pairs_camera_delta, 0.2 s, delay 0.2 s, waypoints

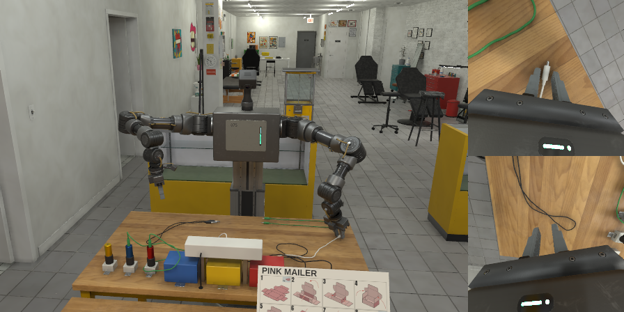R -349 191 1886, 14 94 33, 25 28 -93, 23. L 516 385 1895, 32 78 54, 66 22 -72, 23. Base. Camera 943, 0 -96 -30

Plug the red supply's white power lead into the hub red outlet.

R: position x=-1 y=+0 z=-1 | L: position x=+0 y=-2 z=-1 rotation rx=-0.2 ry=+0.1 rz=+0.3 grip=-23 | base forward=+0 left=+0 turn_left=+0.0
